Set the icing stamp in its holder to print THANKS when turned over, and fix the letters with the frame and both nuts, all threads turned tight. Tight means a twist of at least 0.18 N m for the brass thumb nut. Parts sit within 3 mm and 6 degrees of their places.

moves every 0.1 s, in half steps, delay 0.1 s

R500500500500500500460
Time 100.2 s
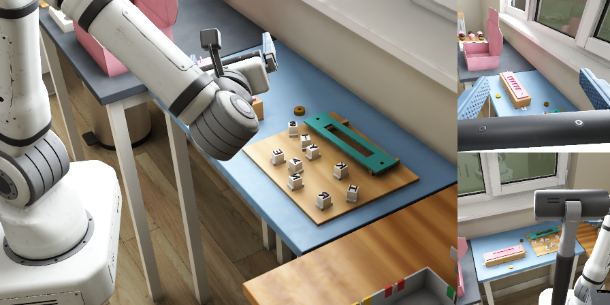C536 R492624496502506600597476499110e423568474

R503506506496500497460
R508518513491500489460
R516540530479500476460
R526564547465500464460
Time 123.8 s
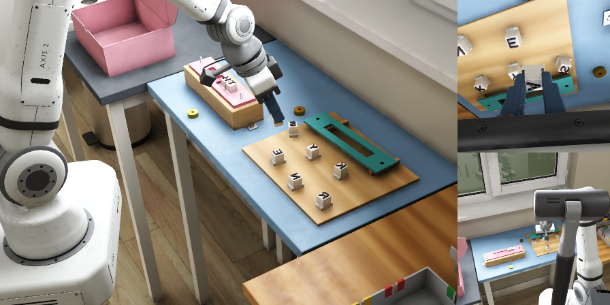C536 R508691550532594507478500598019e434572506

R455492594502564500500
R451496597502566500500
R449498597504568500500
R449500597504568500500
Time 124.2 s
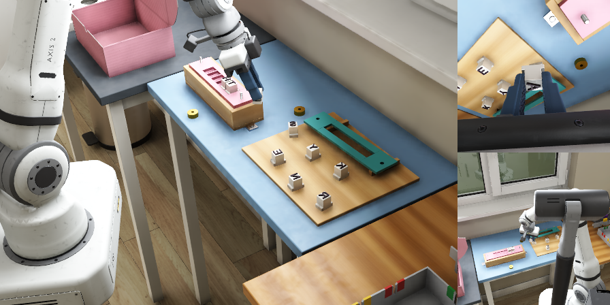C536 R498690568532594493521500598019e432575517

R449502597502568500500
R450502599500568500500
R449504597500566500500
R451508593502564502500
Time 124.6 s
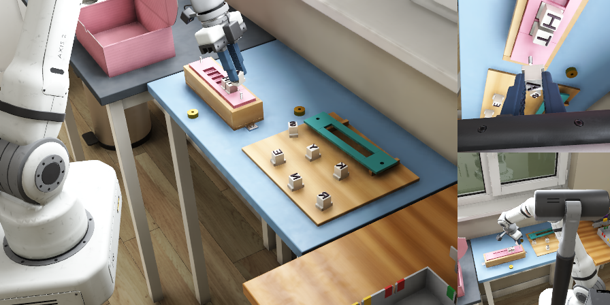C536 R488690588526594479564500577019e433582532

R454510582502558502500
R467510560502542500500
R479510539500526500500
hold
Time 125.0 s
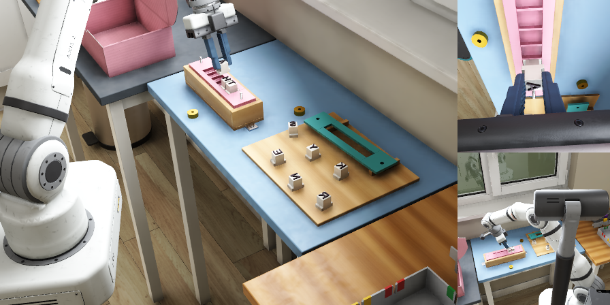C536 R480692603517594471586500550019e434591546

R498504504
hold
hold
hold
R500508496
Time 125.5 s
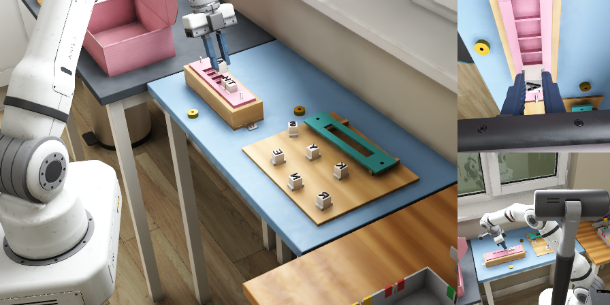C536 R479693604516594471588500548019e434593548

R499518494498500498500
R500524496
R500524500
R500518500
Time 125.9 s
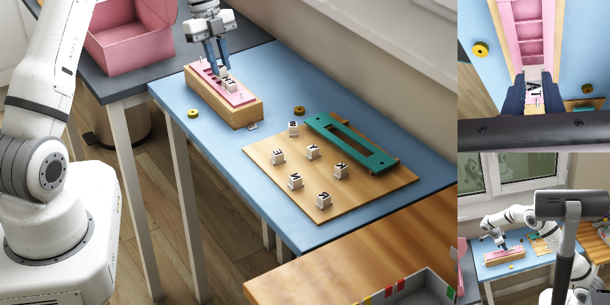C536 R479696603516594470588500548019e434594549

R500514500
R500512500
R500512500
R500512500
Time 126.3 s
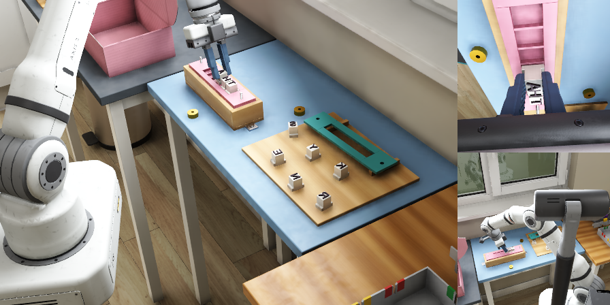C536 R479699603516594470588500548019e435595550

R500510500
R500508500
hold
hold
R498502500500500500511
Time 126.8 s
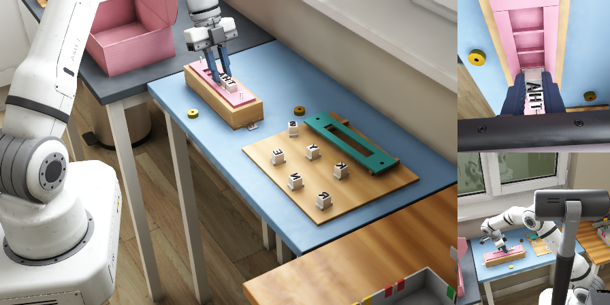C536 R479701603516594470588500548019e435596551

hold
hold
R500500500
hold
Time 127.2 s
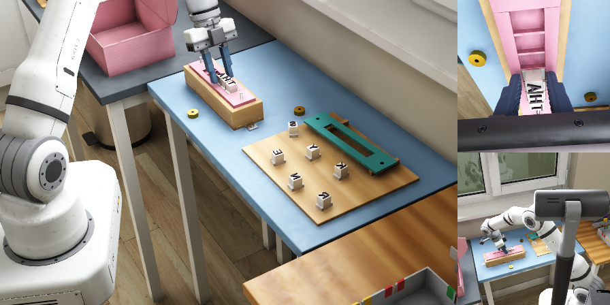C536 R479701603516594470588500548030e435596551

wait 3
R500486498
R503472494
R511458476
R521458453504500498500
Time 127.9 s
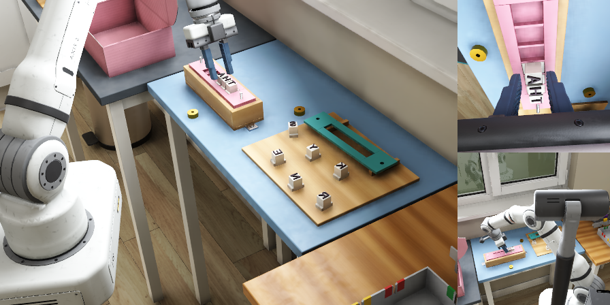C536 R479698603516594470588500548030e435595550

R534470427507500491500
R542484410510498487500
R547496402514498484500
R547498402518498484500
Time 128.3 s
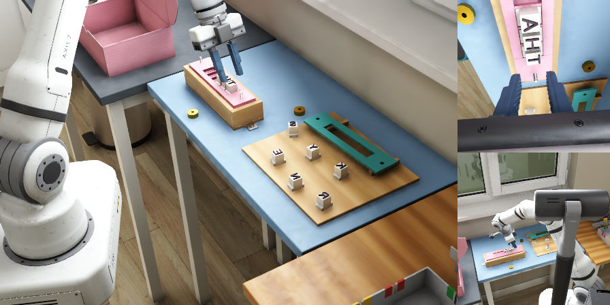C536 R486692588522594475587492548030e434586539

R547498402518498486500
R545500402517498490500
R544500400
R542500398502502500500
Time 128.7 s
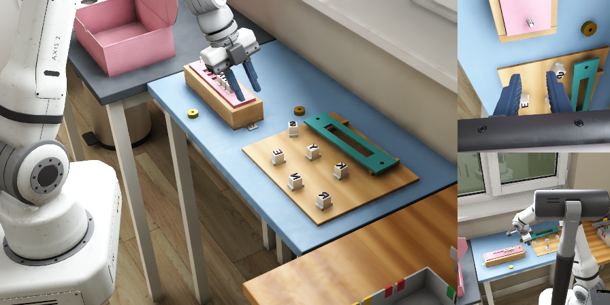C536 R496693568531594488585478547030e433577523

R542498396493504505500
R542500394485504508500
R541500392481506512500
R539500392482506516500
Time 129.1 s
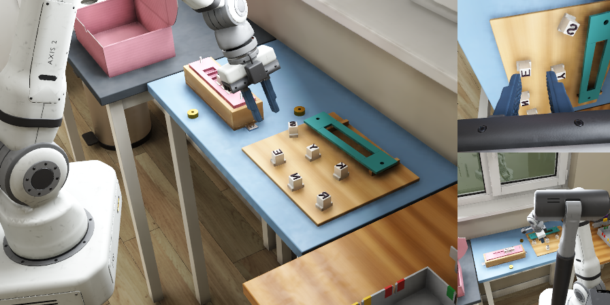C536 R505693547527595482587484547030e435575514

R538502395484506518500
R536510401488504516500
R531530420491504509500
R523548443497502504500
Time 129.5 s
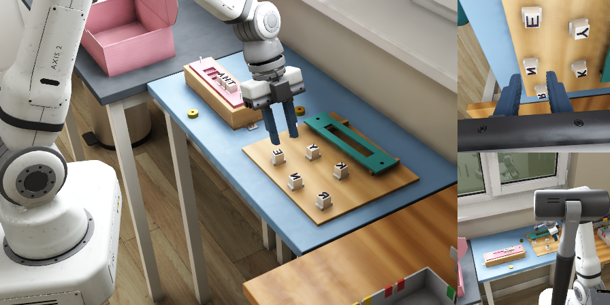C536 R512694527515595472590498544030e442576509

R512552468
R505540487
R500520498
hold
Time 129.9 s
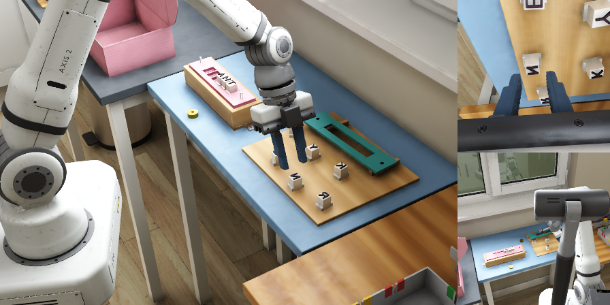C536 R515703521514595471590500544030e449580509

hold
hold
R500508498
R499516494
R501528490
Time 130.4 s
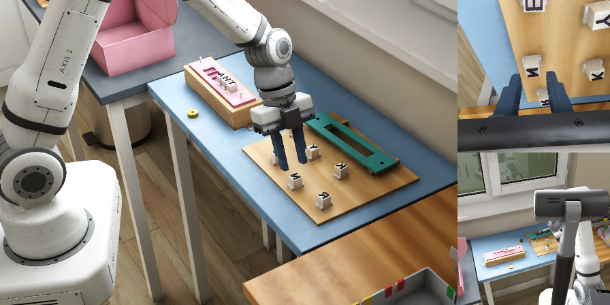C536 R515704521514595471590500544030e450580509

R503534490
R503532492
R503524494
R502512496
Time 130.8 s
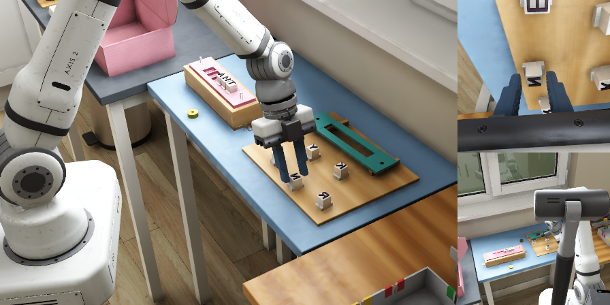C536 R515710519514595471590500544030e454583510

hold
hold
hold
R500498500500500500484
hold
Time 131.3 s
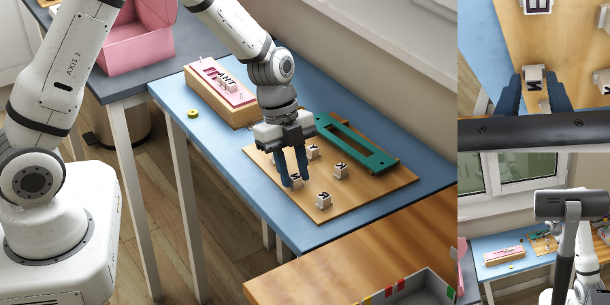C536 R515711519514595471590500544030e455583510

hold
R500500500
hold
hold
R500500500500500500494
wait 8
R500486500
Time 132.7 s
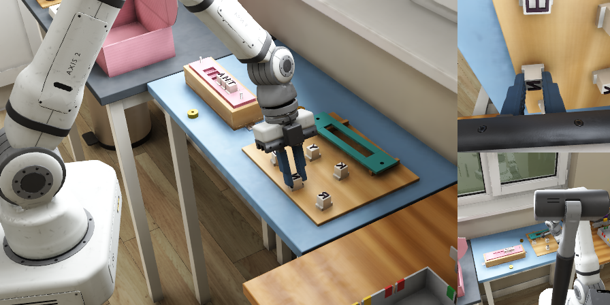C536 R516711519514595471590500544019e455583510

R498470502500496500500
R494442517500482500500
R488424534500466500500
R482426555498446500500
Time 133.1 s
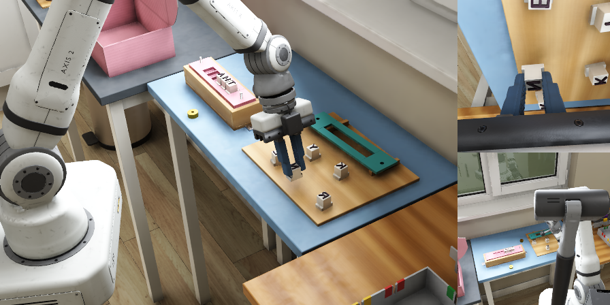C536 R515704521517595473586500551019e451580509

R476442569498432500500
R473460578500424500500
R471470580502424500500
R471480580502424500500
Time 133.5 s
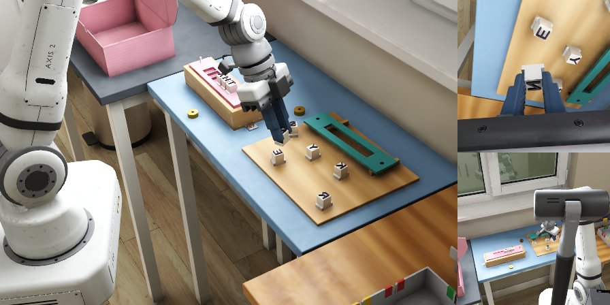C536 R510693534528595483554500584019e438574508

R471486580500422500500
R469492580500422502500
R469494580500422502500
R469498580500422502500
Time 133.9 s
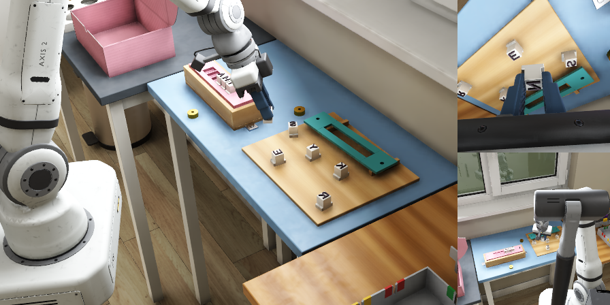C536 R504690550532595500503499600019e432572508

R467500580500422500500
R465500579500422500500
R465500579500422500500
R465500579500422502500
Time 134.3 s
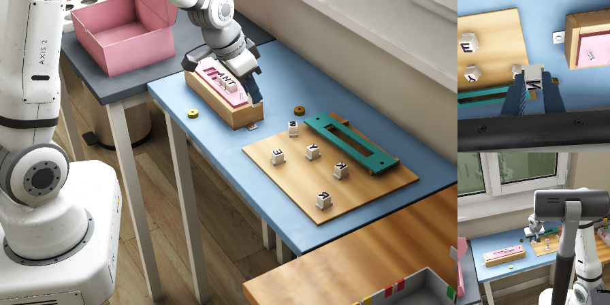C536 R497690566528595516451500587019e430572510

R465500579500422502500
R463500577500420500500
R463500577500420500500
R463500577500422500500
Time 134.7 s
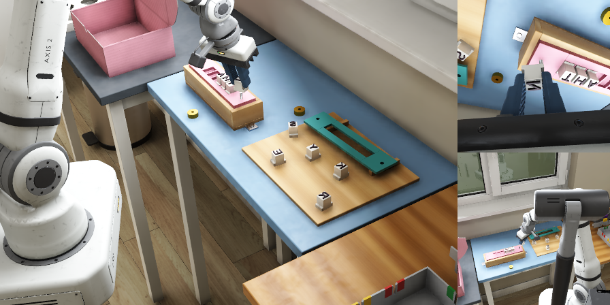C536 R490690582515595528413499549019e431574514

R463502575500422500500
R463504573500422500500
R462504571500422500500
R464506569500424500500
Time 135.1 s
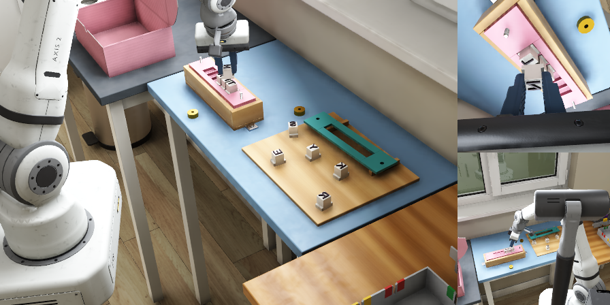C536 R482690597499595532400499497019e435577522

R467508562502430500500
R476510547502448500500
R484510530500466500500
R492504515500484500500
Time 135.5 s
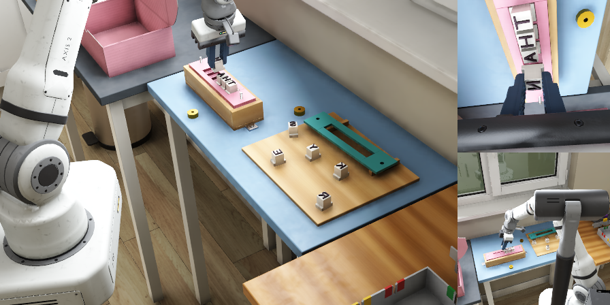C536 R476692608485595529410500456019e438583530

R498502504
hold
hold
hold
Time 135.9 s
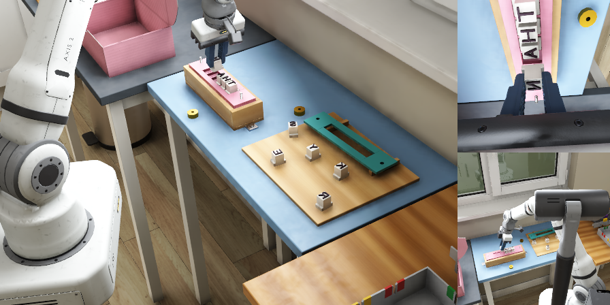C536 R476693609484595528412499452019e439584532

R500508502
R500516502502500500500
R500522502
R500520500
R500518500
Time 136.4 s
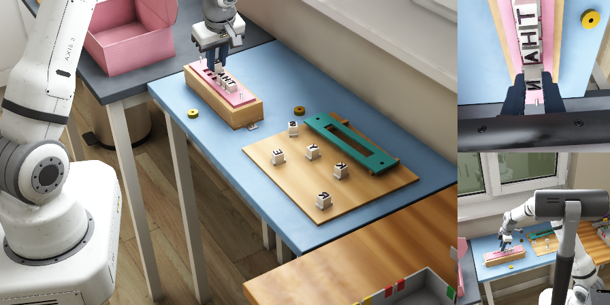C536 R476695610484594529412500452019e440585533

R500516500
R500512500
R500510500
R500512500
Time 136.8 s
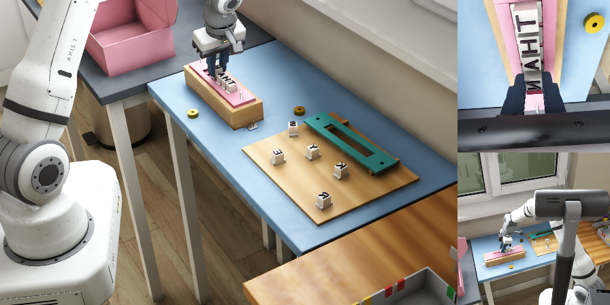C536 R476699610484594529412500452019e441586535

R500514500
hold
R498502500
hold
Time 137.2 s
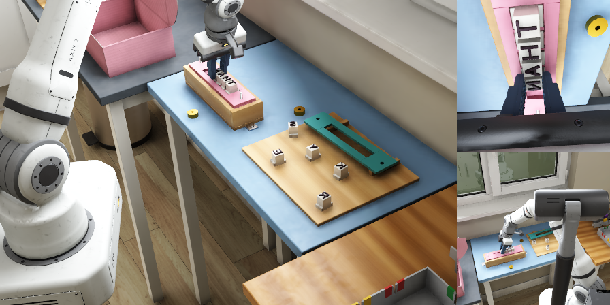C536 R476701610484594529412500452019e441587535

hold
hold
R500500500500500500511
hold
hold
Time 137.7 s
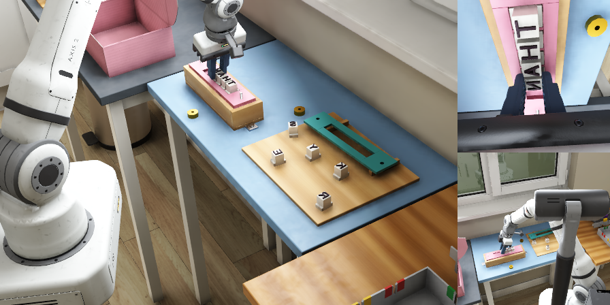C536 R476701610484594529412500452022e441587535

R500500500
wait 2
R500484498
R505470493500500498500
R521456475503500492500
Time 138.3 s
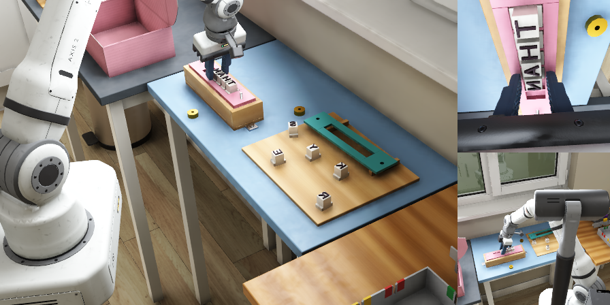C536 R476700610484594529412500452030e441587535

R541458453506500483500
R560470426507500473500
R572488411504500467500
R577498404498500466500
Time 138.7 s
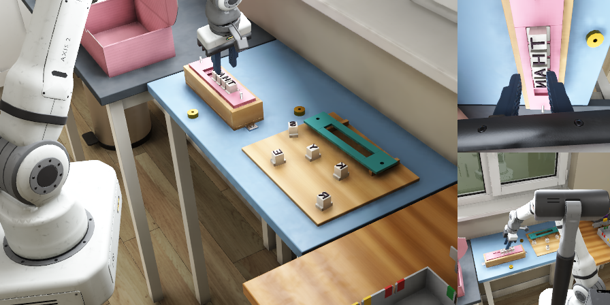C536 R483692601494595532413511453030e438581526

R579500404492500465500
R579500402486500465500
R577498400480500468500
R576500396473502473500
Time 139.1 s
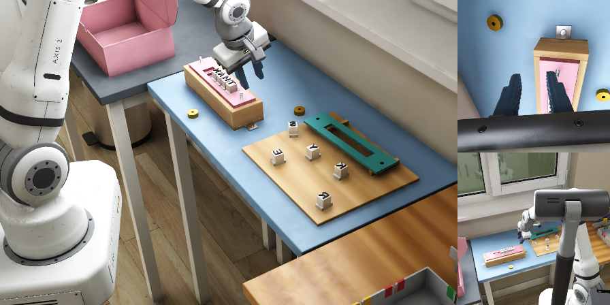C536 R499692582517594529418530451030e437576517

R576500396469502478500
R576500394466502484500
R576498394463502490500
R574498394461502497500
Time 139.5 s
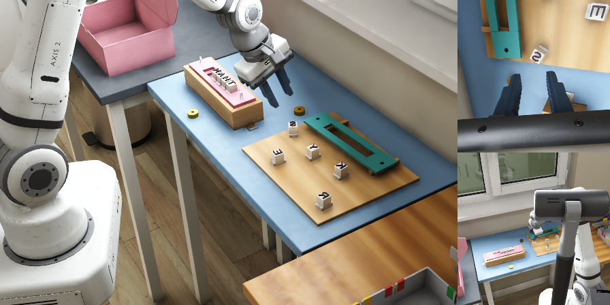C536 R514692562531594511422532446030e439576513

R570500395460502503500
R568502393463502509500
R564508398465502514500
R552530415474500515500
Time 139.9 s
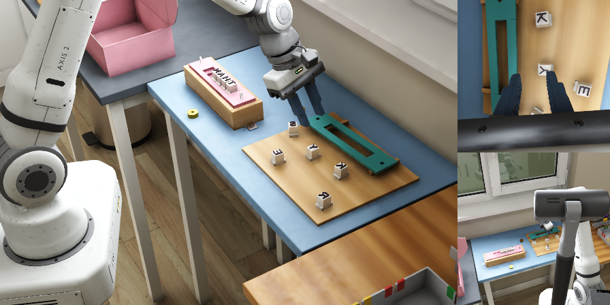C536 R528692541530594486422516440030e447579512

R539552439482500514500
R522556467
R508544487496500502500
R502524498498500500500
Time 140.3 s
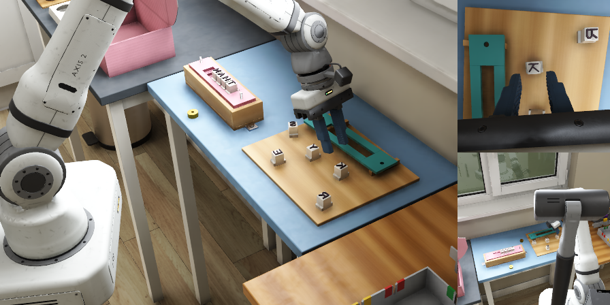C536 R537702528521594474421501439030e460587512

hold
R500500500
hold
hold
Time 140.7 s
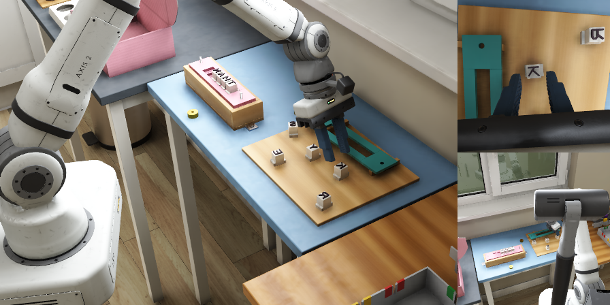C536 R537704527521594473421500439030e461588513

hold
R502506500
R504514498500502500500
R505528493
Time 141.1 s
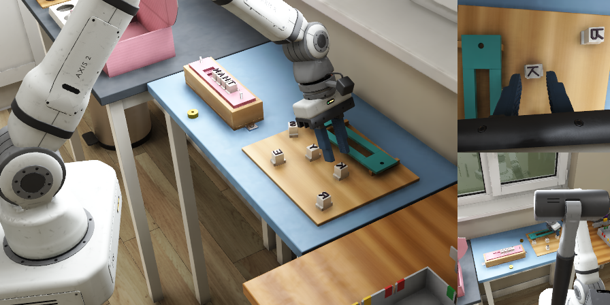C536 R537704527521594473421500439030e461588513

R507534491
R507532491
R505522495
hold
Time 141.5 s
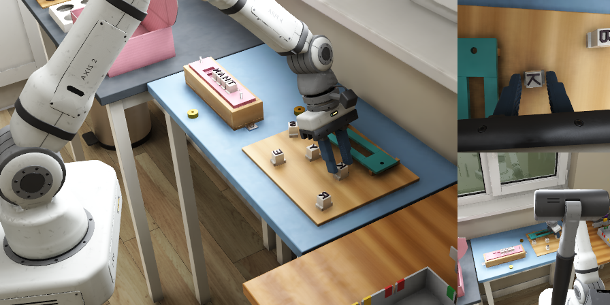C536 R538710526521594473420500439030e464591513

hold
R500500500
hold
hold
R500498500500500500484
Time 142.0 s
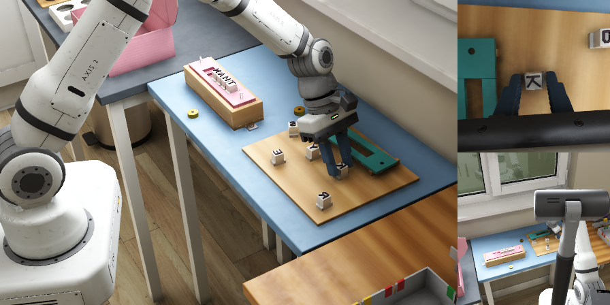C536 R538711526521594473421500439030e465592514

hold
hold
hold
hold
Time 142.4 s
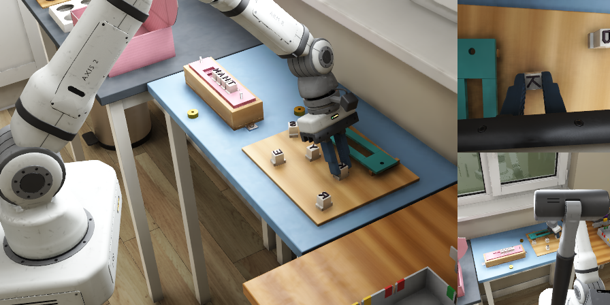C536 R538711526521594473421500439019e465592514

R500500500500500500494
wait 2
R498486500
R496468502
R490440513
R478422531500502500500
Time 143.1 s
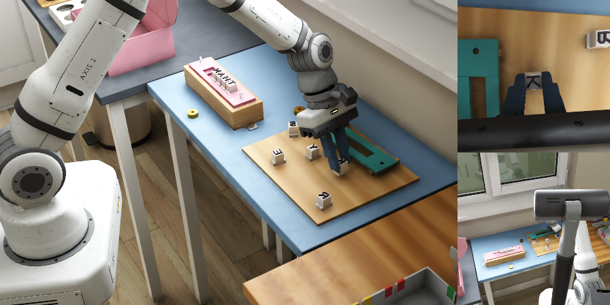C536 R538707526521594473421500439019e464591513

R462422555504502498500
R450436572505502493500
R442456588509502491500
R439470594513502488500
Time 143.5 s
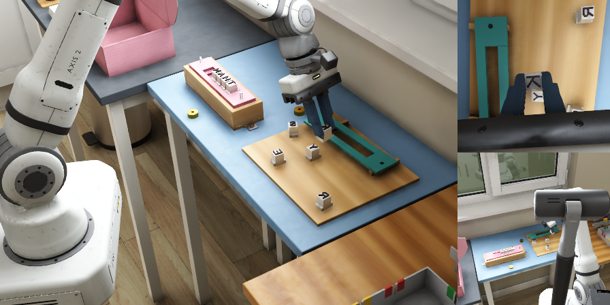C536 R530693537524594475420504440019e453584514

R435484596515502490500
R435490598517502490500
R435494598515502492500
R435498596513502494500
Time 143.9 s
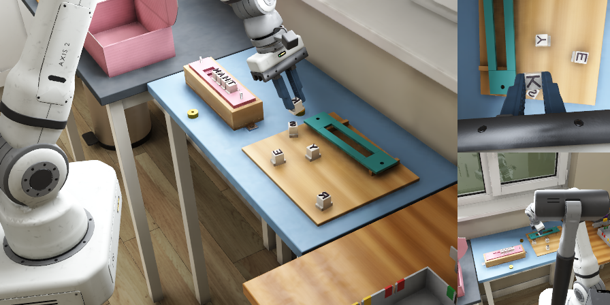C536 R517690557531594484420516443019e443579518

R435500596508502497500
R433500595504504500500
R433500593496506502500
R430500591493506505500
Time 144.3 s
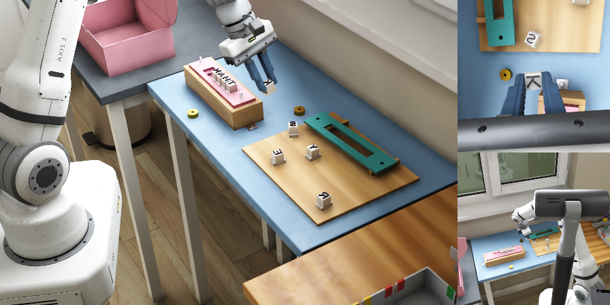C536 R503690576532594487419520445019e437579525

R432502591487506510500
R430502591487508512500
R430504591488508514500
R430504589488508514500
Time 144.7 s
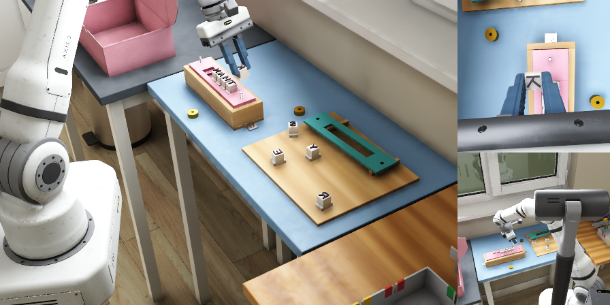C536 R489690594525594477415510448019e435585537

R434506587492508513500
R439508580495506509500
R455512560497504506500
R470512538
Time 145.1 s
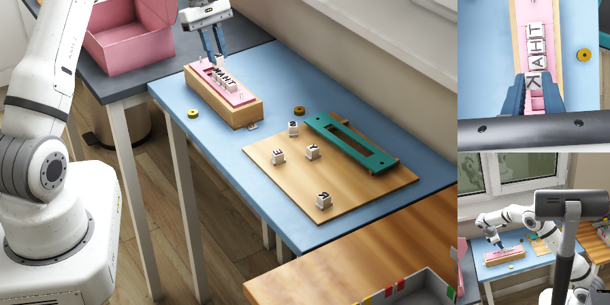C536 R476691611517594470413501452019e433594550

R488508518
hold
R500500500
hold
hold
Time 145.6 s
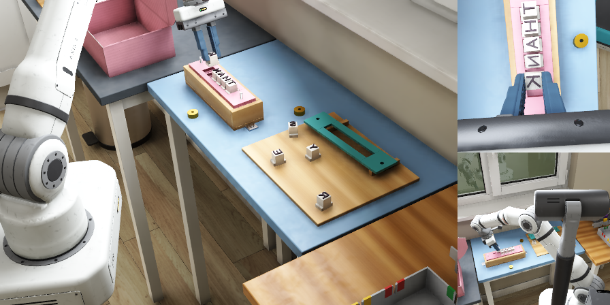C536 R473693614516594470412500452019e432598554

R500508498
R500518496
R500524496
R500522498
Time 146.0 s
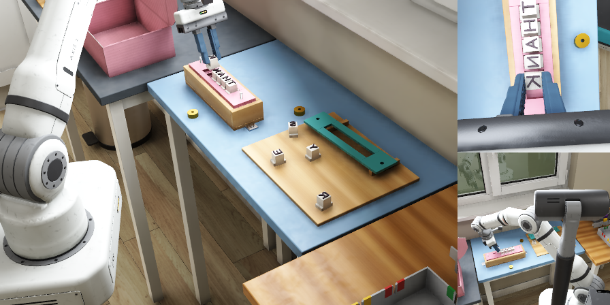C536 R473695614516594470412500452019e432598554

R500518500
R500514500
R498512500
R498512500
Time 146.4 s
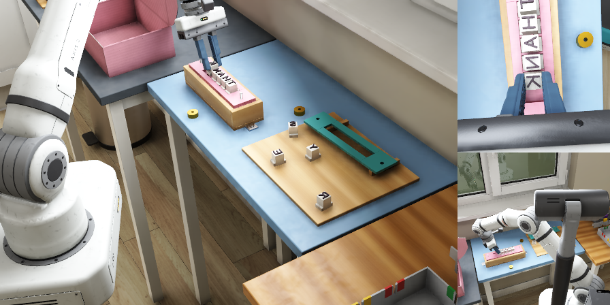C536 R473698614516594470412500452019e433599555

R500512500
R500512500
hold
R500502500
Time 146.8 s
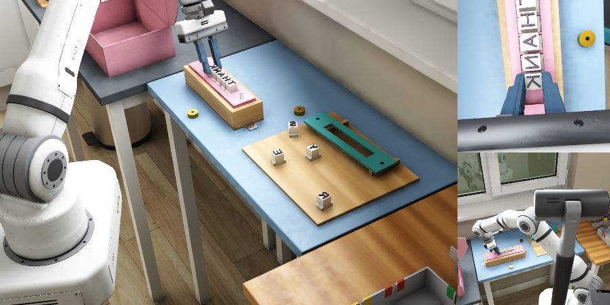C536 R473701614516594470412500452019e433600556

hold
hold
R500502500500500500511
hold
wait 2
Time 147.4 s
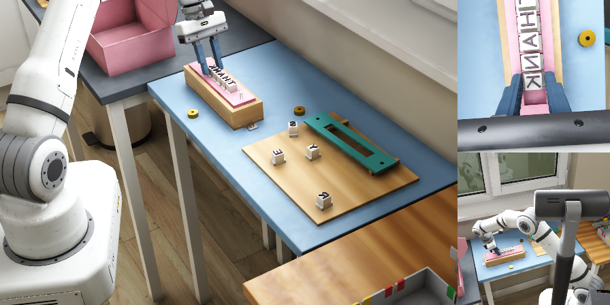C536 R473701614516594470412499452030e433601556

R500498500
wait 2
R502486498502502498500
R505472493502506496500
R519462478508524487500
